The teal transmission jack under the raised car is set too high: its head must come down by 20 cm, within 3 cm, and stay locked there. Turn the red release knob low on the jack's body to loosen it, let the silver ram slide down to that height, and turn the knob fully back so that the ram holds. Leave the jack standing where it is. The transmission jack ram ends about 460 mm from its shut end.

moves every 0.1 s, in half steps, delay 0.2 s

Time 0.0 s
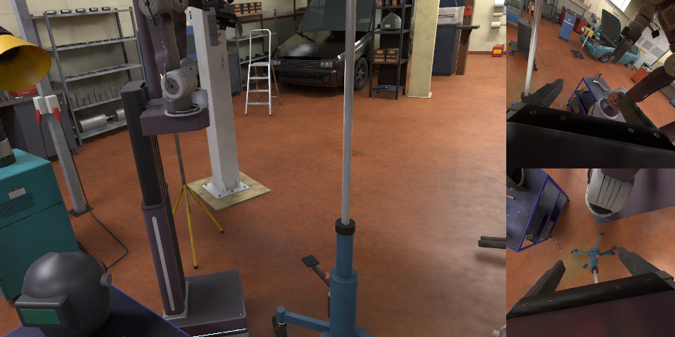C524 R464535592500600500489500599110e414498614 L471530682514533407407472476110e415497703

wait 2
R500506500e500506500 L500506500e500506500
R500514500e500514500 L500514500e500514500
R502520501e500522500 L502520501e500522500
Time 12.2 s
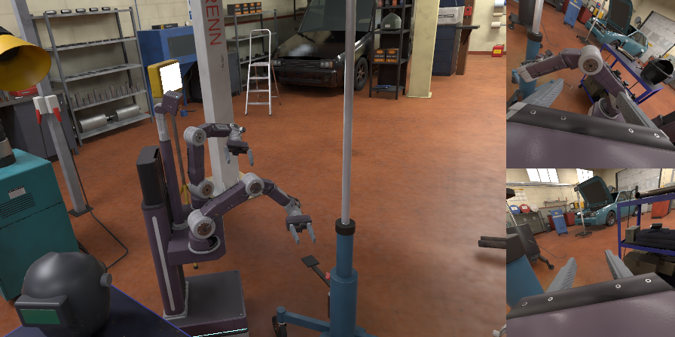C524 R540744587516510402402491483060e485695635 L471687682514533407407472476110e415654703

R530564543483470519500
R528568542483472519500
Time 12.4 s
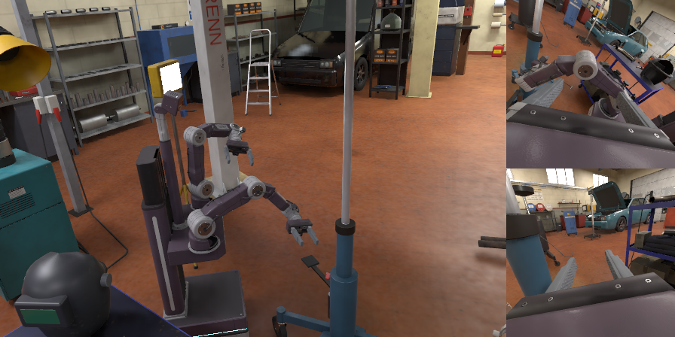C524 R544750592526505404405483473060e486701638 L471687682514533407407472476110e415654703

R527572540483472519500
R524574536485470520500
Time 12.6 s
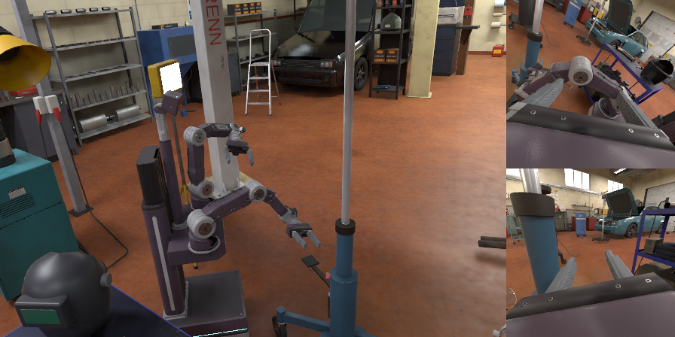C524 R548757596536501407410474465060e487707641 L471687682514533407407472476110e415654703

R521578533485470520500
R518580529482472521500
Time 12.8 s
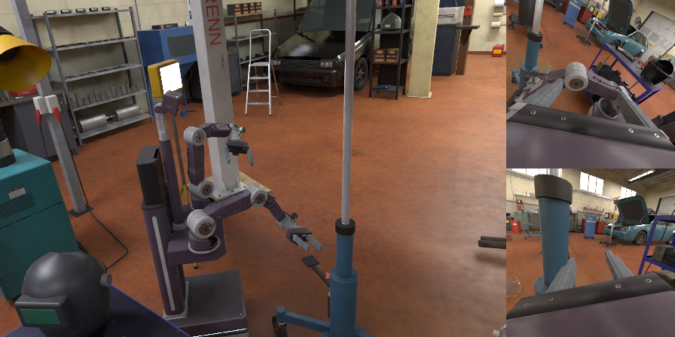C524 R551765601545498411416466458060e487714644 L471687682514533407407472476110e415654703

R517584527482472521500
R514588519484472522500
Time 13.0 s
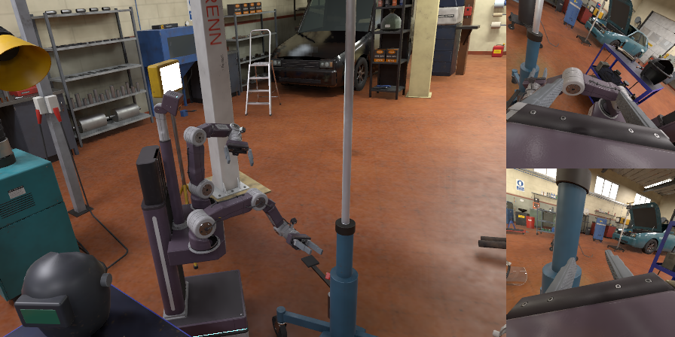C524 R553773604554497416423457452060e487720645 L471687682514533407407472476110e415654703

R510590513484472522500
R506586507485476520500
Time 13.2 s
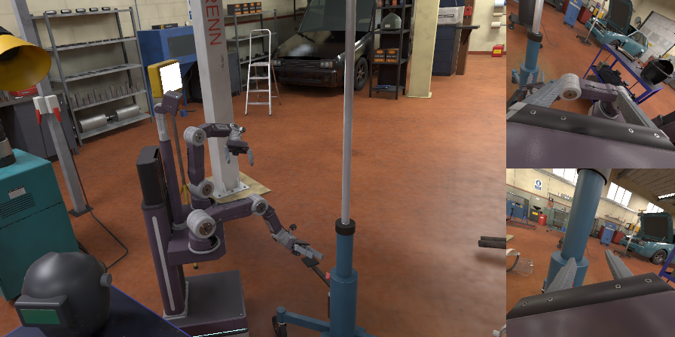C524 R555782607562496422432448448060e487728646 L471687682514533407407472476110e415654703

R505576504488480519500
R502560501491484516500
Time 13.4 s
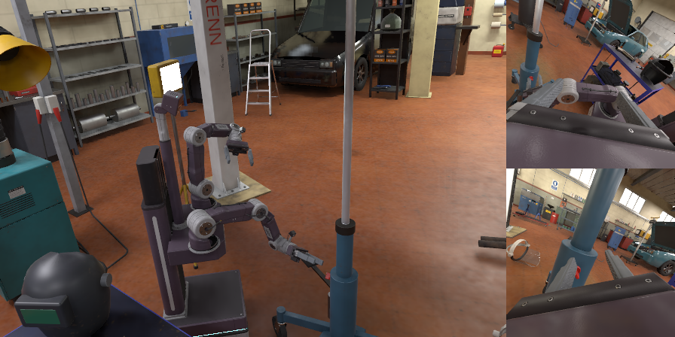C524 R556792609570497429442440446060e487735645 L471687682514533407407472476110e415654703

R500544500493486510500
R500524500
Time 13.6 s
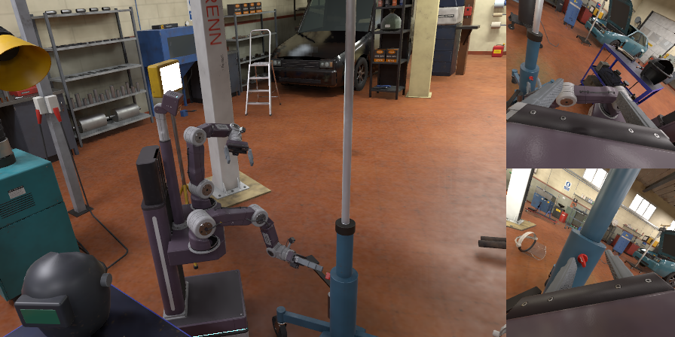C524 R556800609575498434450433445060e486742644 L471687682514533407407472476110e415654703

R501508498499498502500
hold
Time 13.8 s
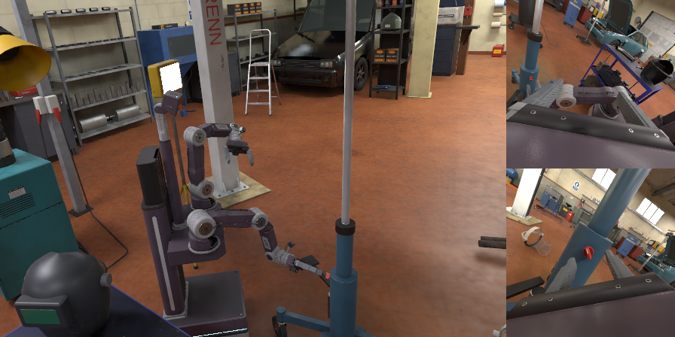C524 R557805610578499438455430445060e486745643 L471687682514533407407472476110e415654703

R498498499
hold
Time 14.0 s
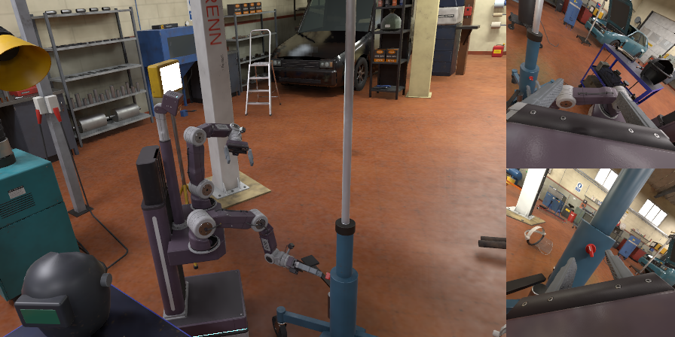C524 R557807610579500439456429444060e486746642 L471687682514533407407472476110e415654703

hold
hold
R499496497
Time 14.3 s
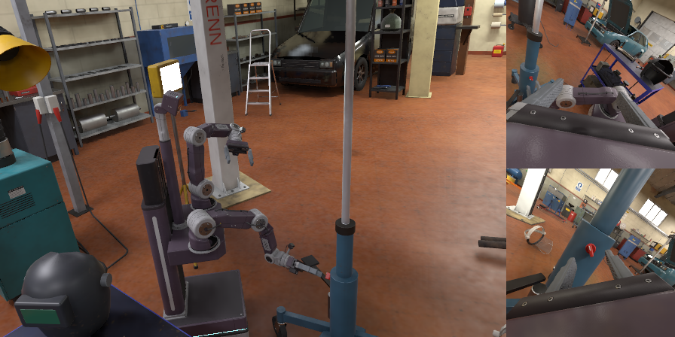C524 R557807610579500438457429444060e486746642 L471687682514533407407472476110e415654703

hold
hold
hold
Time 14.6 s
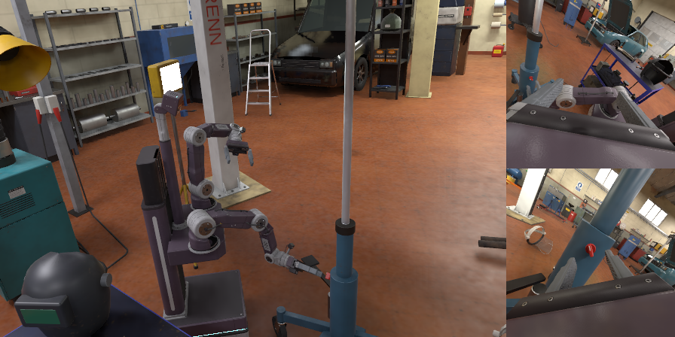C524 R557806609579500438457429444060e486746642 L471687682514533407407472476110e415654703

R509496493500500500486
R523496486500500500472
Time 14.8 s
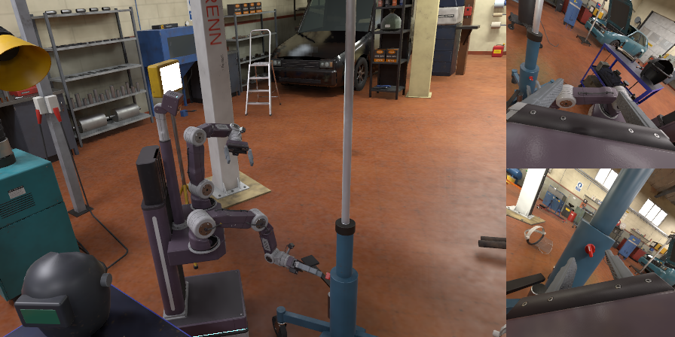C524 R557806609579500438457429444060e486745642 L471687682514533407407472476110e415654703

R533496479
R536496476500500500487
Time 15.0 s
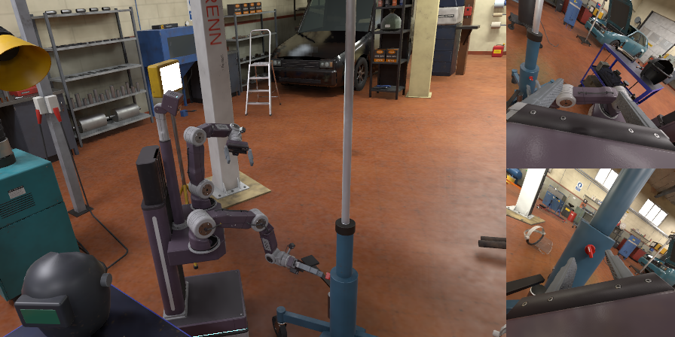C524 R558806608579500438457429445054e486745642 L471687682514533407407472476110e415654703

R531496478
R523498482500500500496
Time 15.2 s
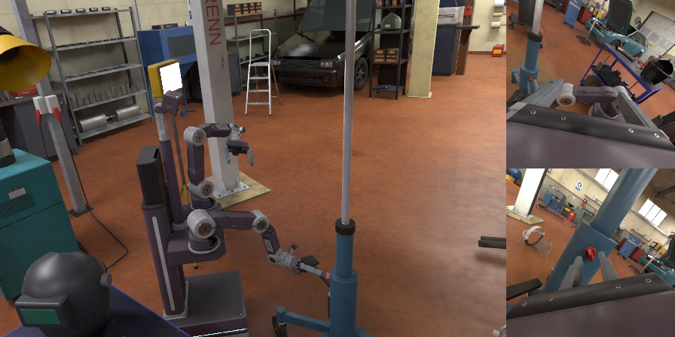C524 R561806607579500438456429445032e487746639 L471687682514533407407472476110e415654703

R516500487
R510498491
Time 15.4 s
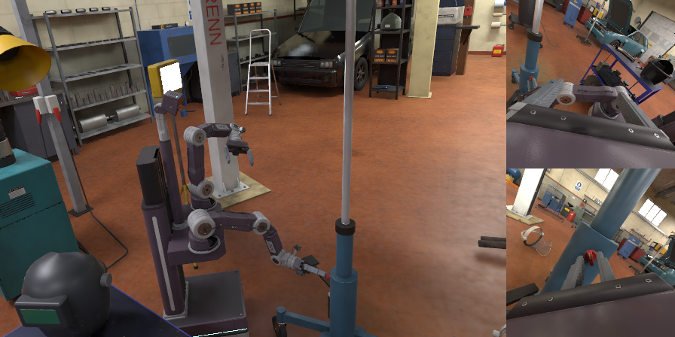C524 R565805604578500438456429445022e488747637 L471687682514533407407472476110e415654703

R504498495
hold
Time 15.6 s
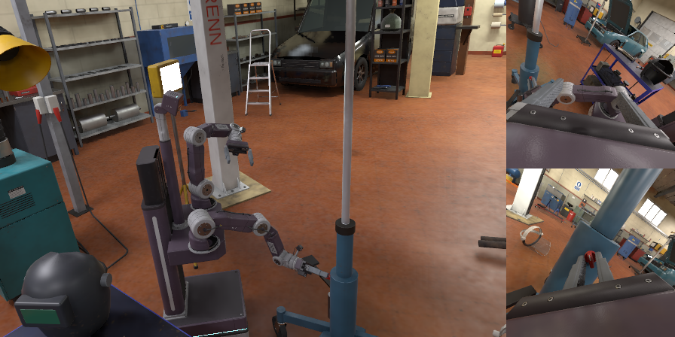C524 R567806603578500438456429445022e488748635 L471687682514533407407472476110e415654703

hold
R500498500500500500478
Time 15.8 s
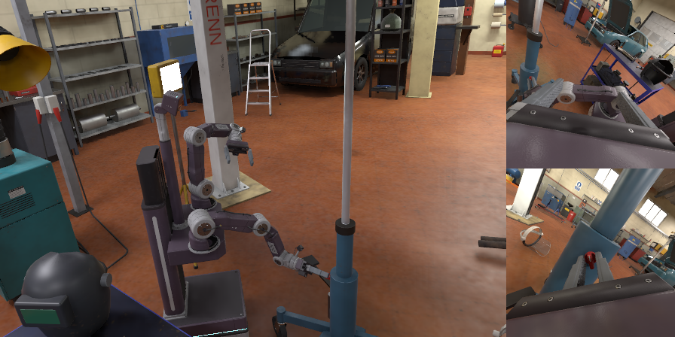C524 R567806602579500438456429445022e489748635 L471687682514533407407472476110e415654703

R500498500
hold
hold
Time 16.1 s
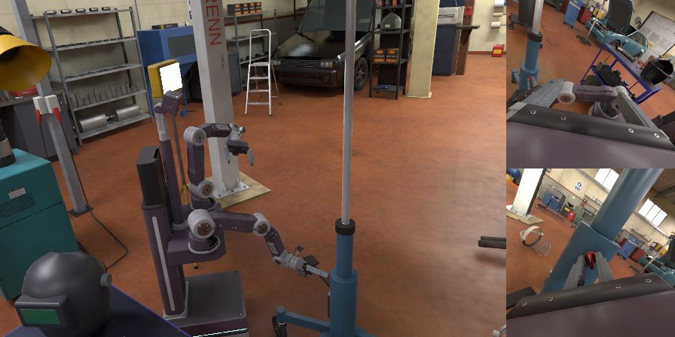C524 R567805602579500438456429445019e489748635 L471687682514533407407472476110e415654703

hold
R498500499500500500500
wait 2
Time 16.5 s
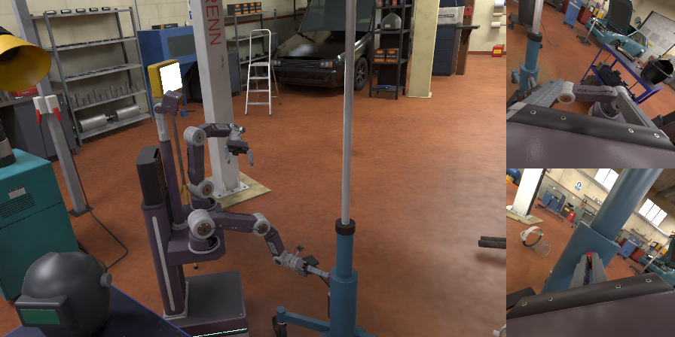C524 R567805602579500438456429445008e489748635 L471687682514533407407472476110e415654703

R498500499525500482500
R498500499551500461500
R498500499571500445500
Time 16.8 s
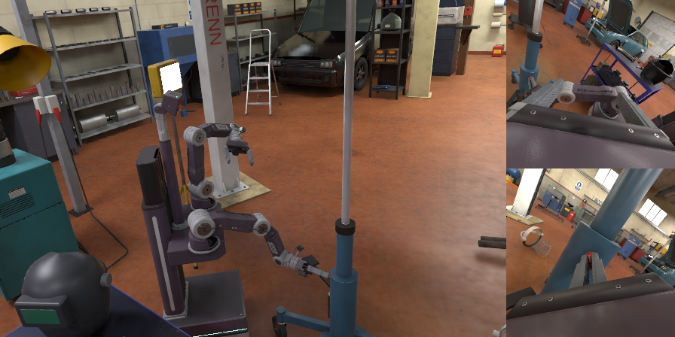C524 R567805602579500438455431443008e489748635 L471687682514533407407472476110e415654703

R497500501580500438500
R497500501575500441500
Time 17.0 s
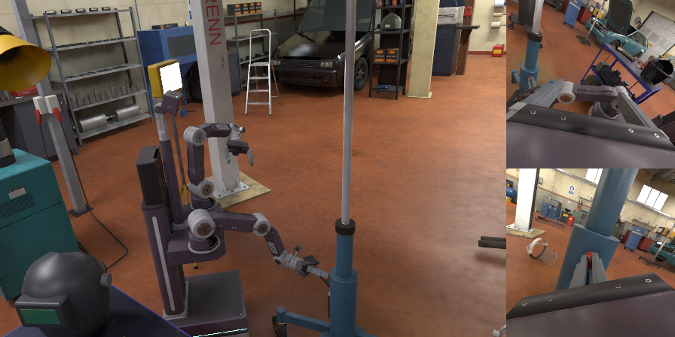C524 R567805602579500438445453431008e489748635 L471687682514533407407472476110e415654703

R497500501561500452500
R497500501536500472500
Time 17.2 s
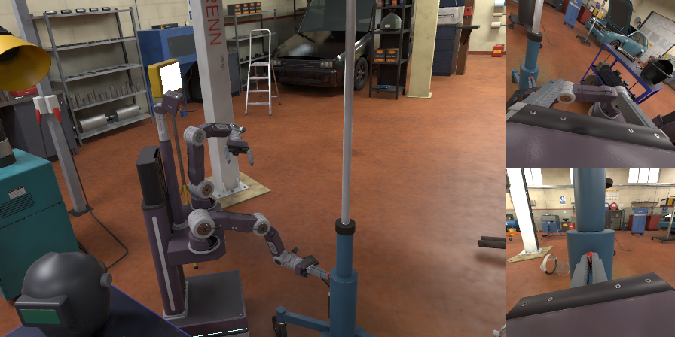C524 R567805602579500438439488422008e489748635 L471687682514533407407472476110e415654703

hold
R497500501503500497500
